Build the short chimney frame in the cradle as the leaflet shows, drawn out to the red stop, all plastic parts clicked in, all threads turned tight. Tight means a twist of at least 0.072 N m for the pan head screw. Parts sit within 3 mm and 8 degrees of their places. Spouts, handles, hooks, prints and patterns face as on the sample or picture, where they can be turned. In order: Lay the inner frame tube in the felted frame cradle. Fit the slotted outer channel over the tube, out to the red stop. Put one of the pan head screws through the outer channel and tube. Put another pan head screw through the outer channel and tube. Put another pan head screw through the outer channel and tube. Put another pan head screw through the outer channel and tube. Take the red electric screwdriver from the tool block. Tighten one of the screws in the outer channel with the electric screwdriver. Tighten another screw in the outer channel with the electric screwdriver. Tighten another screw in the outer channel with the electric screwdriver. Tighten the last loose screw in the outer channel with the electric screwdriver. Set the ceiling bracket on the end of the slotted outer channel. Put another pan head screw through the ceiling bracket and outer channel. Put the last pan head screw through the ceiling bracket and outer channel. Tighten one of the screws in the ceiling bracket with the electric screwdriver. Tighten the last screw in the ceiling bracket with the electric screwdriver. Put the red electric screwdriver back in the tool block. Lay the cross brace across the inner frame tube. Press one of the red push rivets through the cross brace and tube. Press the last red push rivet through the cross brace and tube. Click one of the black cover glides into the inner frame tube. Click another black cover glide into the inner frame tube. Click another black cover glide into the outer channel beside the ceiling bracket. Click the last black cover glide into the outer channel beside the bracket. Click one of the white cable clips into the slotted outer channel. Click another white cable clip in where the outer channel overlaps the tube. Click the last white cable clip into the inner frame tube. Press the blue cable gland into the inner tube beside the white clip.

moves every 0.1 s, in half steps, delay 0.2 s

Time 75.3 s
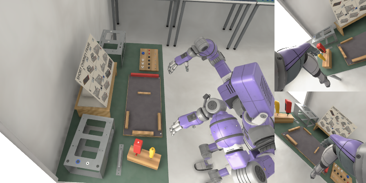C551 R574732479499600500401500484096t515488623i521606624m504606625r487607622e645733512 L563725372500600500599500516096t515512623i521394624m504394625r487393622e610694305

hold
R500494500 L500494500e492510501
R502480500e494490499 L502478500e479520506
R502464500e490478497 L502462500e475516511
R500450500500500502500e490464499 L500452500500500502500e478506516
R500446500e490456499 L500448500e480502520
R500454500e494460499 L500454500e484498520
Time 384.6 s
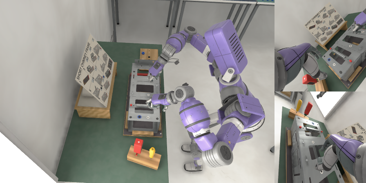C551 R534748480490599506428497431015t517526607i517568608m506544574r490540566e601711552 L532722401498600500594502466060t515491624i524416625m506416625r490460566e587698327

R497484607505502506500
R499482607505502506500
R498480603507502505500
R498482603507504507500
R499492607507504507500
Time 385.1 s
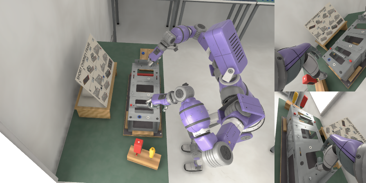C551 R533743509485598511427496432015t517526607i517568608m506544574r490540566e619711559 L532723401498600500594502466060t515491624i524416625m506416625r490460566e587698327

R498506603507504507500
R498526603507504507500
R497548591507502507500
R496568581507502509500
R497584567507500509500
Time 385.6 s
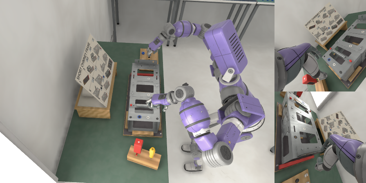C551 R532748537478596517425494434015t517526607i517568608m506544574r490540566e631713562 L532723401498600500594502466060t515491624i524416625m506416625r490460566e587698327

R497594555507500507500
R499600546507500507500
R498602536505500506500
R499600528502500504500
R498602518502500504500
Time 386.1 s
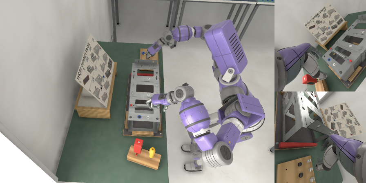C551 R531773552471593522426493433015t517526607i517568608m506544574r490540566e633716562 L532723401498600500594502466060t515491624i524416625m506416625r490460566e587698327

R499596514
R501574508502500502500e478510498
R500548504e484504498
R498522500e492504499
hold
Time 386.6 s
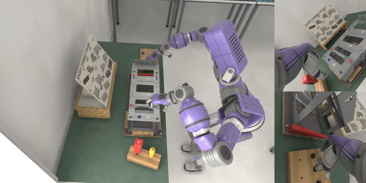C551 R531795556469592523426492433015t517526607i517568608m506544574r490540566e628719561 L532723401498600500594502466060t515491624i524416625m506416625r490460566e587699327

hold
hold
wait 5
R502514500
R502526498
R502528498
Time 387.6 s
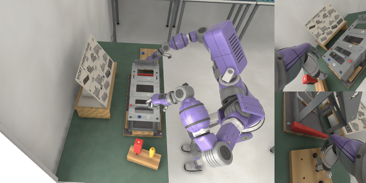C551 R531796556469592523426492433015t517526607i517568608m506544574r490540566e627720561 L532723401498600500594502466060t515491624i524416625m506416625r490460566e586699327

R500518500
R502510502
hold
hold
hold
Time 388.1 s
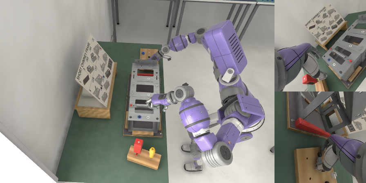C551 R531801555470592523426492433014t517527606i517568608m506544574r490540566e626722561 L532723401498600500594502466060t515491624i524416625m506416625r490460566e586699327

Rt501503500i501494499
hold
Ri501495500
Rt501503500i501495500
Ri500495500
Rt500503500i499500500
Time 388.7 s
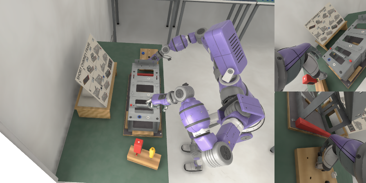C551 R531801555470592523426492433008t517530606i518562608m506544574r490540566e626722561 L532723401498600500594502466060t515491624i524416625m506416625r490460566e586699327

Rt500503500
Rt500500499i500497499
R498500500t500501499i501494498m500500497r500500497
hold
Rt501503499i501495498m500500497r500500497
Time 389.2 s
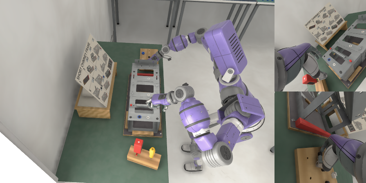C551 R531802555470592523426492433005t517531606i518560608m506544573r490540565e626722561 L532723401498600500594502466060t515491624i524416625m506416625r490460566e586699327

Rm500500497r500500497
Rt500503499m500500497
Rm500500497r500500497
Rm501500497r500501497
hold
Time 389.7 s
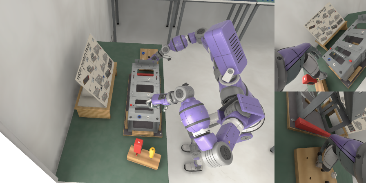C551 R531801555470592523426492433004t518532606i518560608m506544568r490540560e626722561 L532723401498600500594502466060t515491624i524416625m506416625r490460566e586699327

Rm500501497
Rr500501499
hold
R500498500 L499488494500502500500
R500490500 L498468482500506500500
R500482500 L494458458500514500500
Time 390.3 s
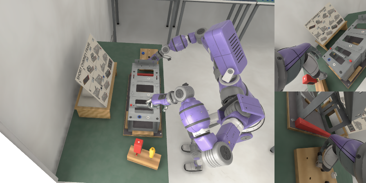C551 R531801555470592523426492433005t518532606i518560608m506545564r490542557e626722561 L532722400498600500594502465060t515491624i524416625m506416625r490460566e587699327

R500476500 L489460429500522500500e538500474
R500462498 L487468413500526498500
R499440494 L487472407500530498500
R497420492 L485474407500530498500
R497402490 L484472403500530500500
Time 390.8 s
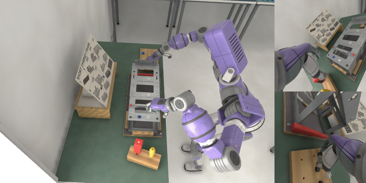C551 R531792555469592523426492433005t518532606i518560608m506545564r490542557e629719561 L530712382499600501584501446060t515491624i524416625m506416625r490460566e595700321

R494396484 L487472407498530500500
R492396477 L487474413498528500500
R489400469 L487480429498524498500
R488406457498502500500 L491486451498516498500e493486507
R484414443 L495492472498510500500
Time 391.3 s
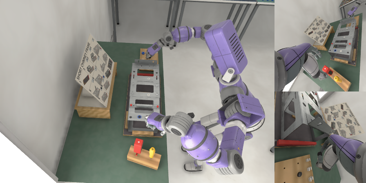C551 R530764550469592523426492433005t518532606i518560608m506545564r490542557e634714562 L526704357500600501567501426060t515491624i524416625m506416625r490460566e596700320

R481422430500502500500 L499496488
R478436420500502498500
R475446410500502498500
R474460404500502500500
R476472400
